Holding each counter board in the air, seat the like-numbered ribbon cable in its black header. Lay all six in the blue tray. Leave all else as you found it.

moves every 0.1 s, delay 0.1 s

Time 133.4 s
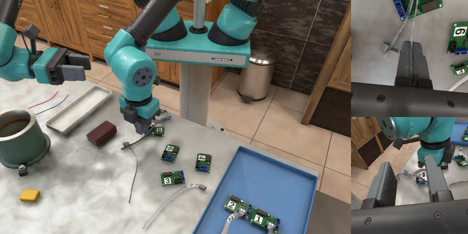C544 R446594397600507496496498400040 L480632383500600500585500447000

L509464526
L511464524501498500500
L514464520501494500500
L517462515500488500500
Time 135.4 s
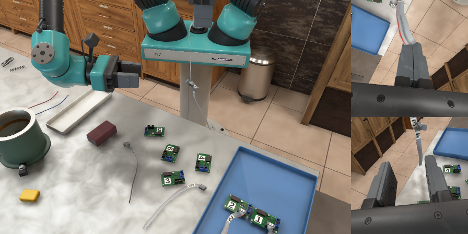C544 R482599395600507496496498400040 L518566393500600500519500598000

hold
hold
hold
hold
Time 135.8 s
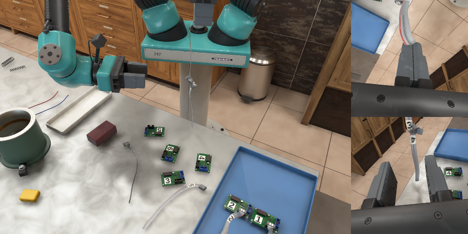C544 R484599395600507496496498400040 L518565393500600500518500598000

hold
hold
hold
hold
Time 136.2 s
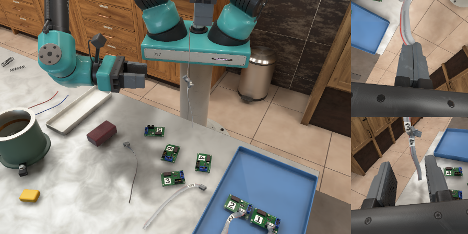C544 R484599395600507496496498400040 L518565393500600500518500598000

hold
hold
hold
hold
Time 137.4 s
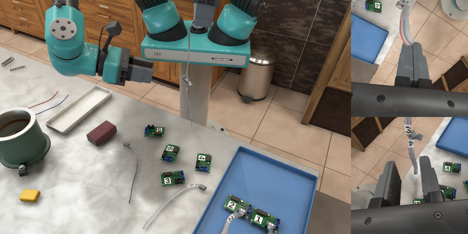C544 R490595392593536509512493401028 L518566393484599503518500598000

R522498494496489521500 L500501500502500510500
R521501494496489520500 L499501500502500507500
R519502496497489518500 L500500500501500505500
R514503498498492513500
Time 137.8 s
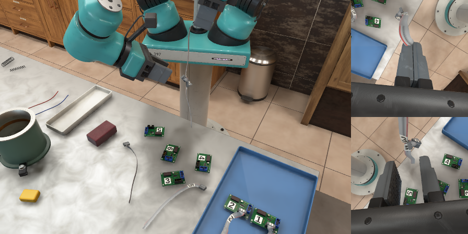C544 R499594390575563520531494405028 L518567393471596505518500598000

R509502499498495508500 L500500500500500501500
hold
R502501500
hold
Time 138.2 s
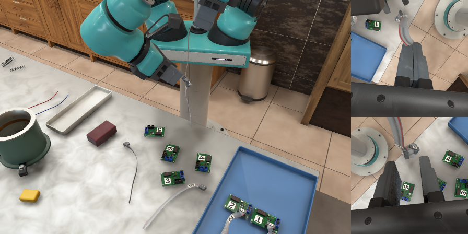C544 R503595389567571524537496407028 L518567393469595505518500598000

hold
hold
hold
R501502501501499501490
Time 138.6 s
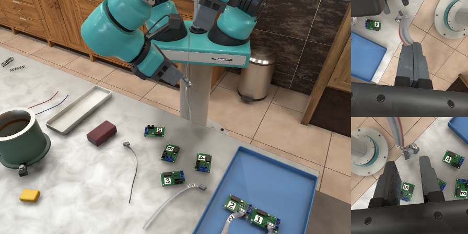C544 R503595389567570524537496407028 L518567393469595505518500598000

R502505502501497501500
R504509502501495501500
R505511502502495501500
R505510502501496501500
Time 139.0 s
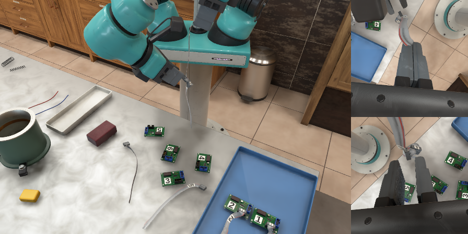C544 R504598390564571529542498409018 L518567393469595505518500598000

R505507503
R504504502
R502503501501500500500
R501502501
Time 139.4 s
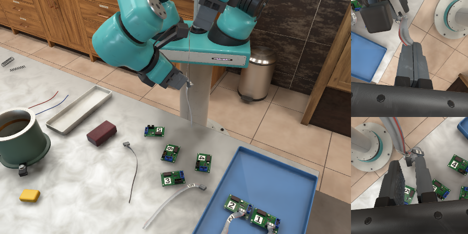C544 R506601391563571531545499411018 L517567393469595505518500598000

R501500500500500500500
R500499500500500500482
hold
hold
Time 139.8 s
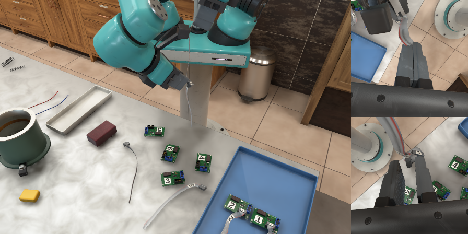C544 R506601391563571531545500411012 L518567393469595505518500598000

hold
hold
hold
hold
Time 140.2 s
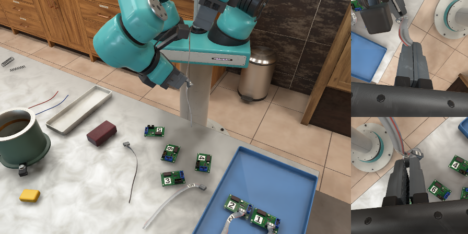C544 R506601391563571531545500411005 L518567393469595505518500598000

hold
hold
L501500500
R499499501 L503501500
R497497501 L506502499
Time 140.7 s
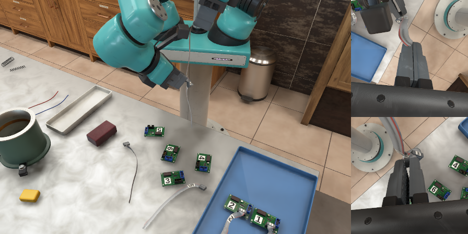C544 R506601391563571531545500411005 L518567393469595505518500598000

R496495502 L509503497
R497495502 L514505494
R497495502 L519506492500500499500
R496495503 L523507490500500498500
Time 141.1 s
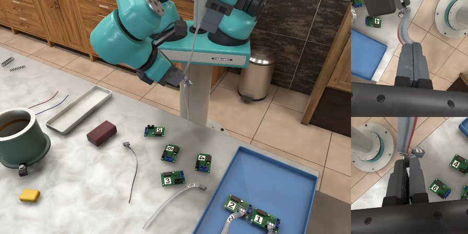C544 R505599392563571531545499411005 L523569391469595505518500598000

R496495503 L526507488499500496500
R496495502 L529507485499500494500
R496495502 L530506483499500493500
R497495502 L531505482498500492500
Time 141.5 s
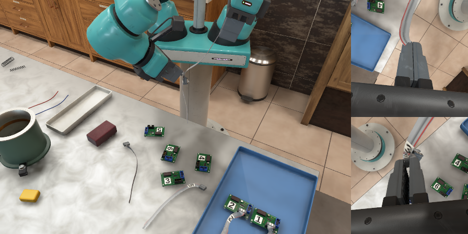C544 R503597393563571531545499411005 L535572385476597505518500598000

R497495502 L531505482498500491500
R497497501 L529504482498500491500
R498498501 L528503482498500491500
L525502484499500492500
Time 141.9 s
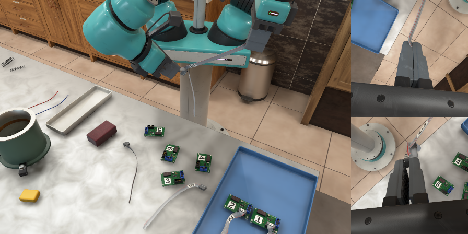C544 R502595394563571531545500411005 L548574377488599502518500598000

L520502487499500493500
L515501490499500494500
L510500493499500496500
L506500495499499498500
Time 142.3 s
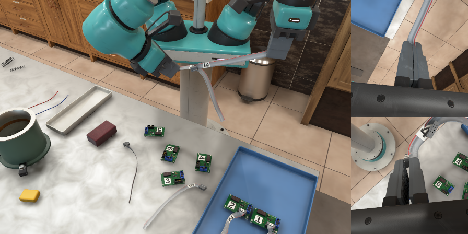C544 R502595394563571531545500411005 L556574372498600501518500598000

L504500497
L502500499500500499500
hold
hold
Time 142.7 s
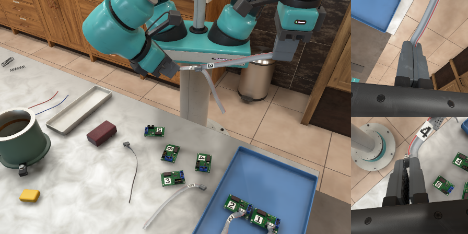C544 R502595394563571531545500411005 L558574371500600500518500598000

hold
hold
hold
hold
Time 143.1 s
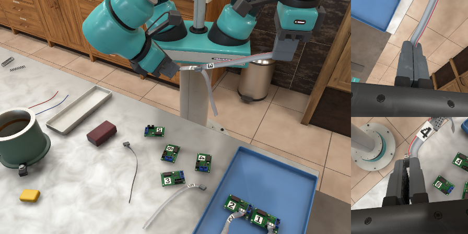C544 R502595394563571531545500411005 L558574371500600500518500598000

hold
hold
hold
hold
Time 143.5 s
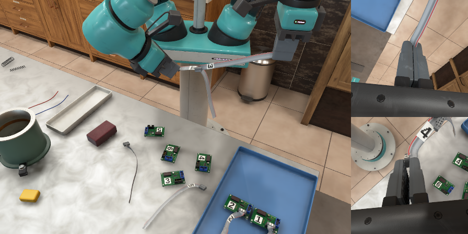C544 R502595394563571531545500411005 L558574371500600500518500598000

hold
hold
hold
hold
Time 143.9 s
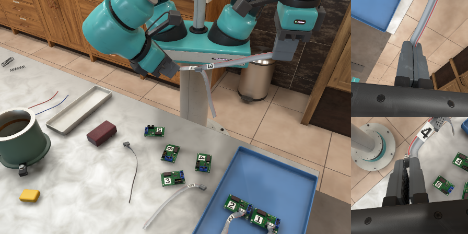C544 R502595394563571531545500411005 L558574371500600500518500598000

hold
hold
hold
hold
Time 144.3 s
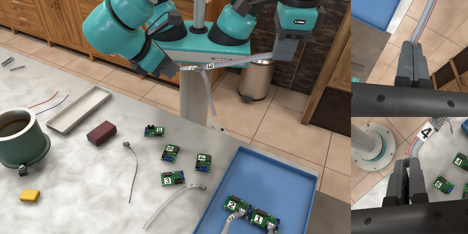C544 R502595394563571531545500411005 L558574371500600500518500598000

hold
hold
hold
hold
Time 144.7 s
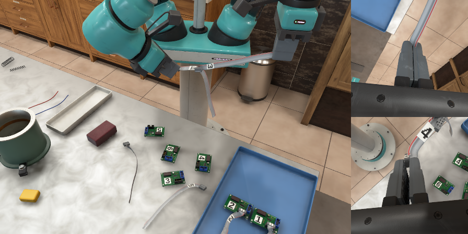C544 R502595394563571531545500411005 L558574371500600500518500598000

hold
hold
hold
hold
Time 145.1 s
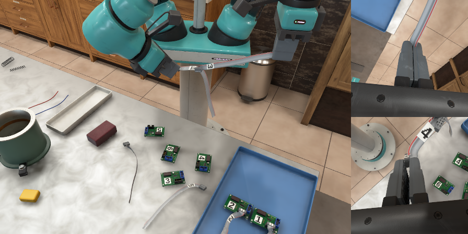C544 R502595394563571531545500411005 L558574371500600500518500598000

hold
hold
hold
hold
hold
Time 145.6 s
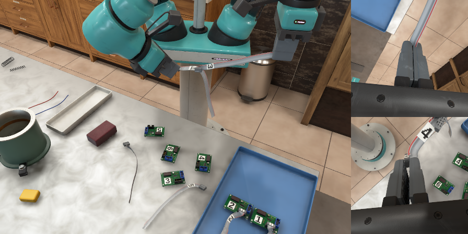C544 R502595394563571531545500411005 L558574371500600500518500598000

hold
hold
hold
hold
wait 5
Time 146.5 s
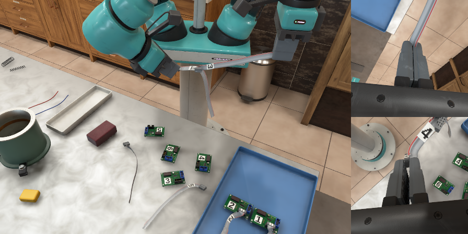C544 R502595394563571531545500411005 L558574371500600500518500598000

hold
hold
hold
hold
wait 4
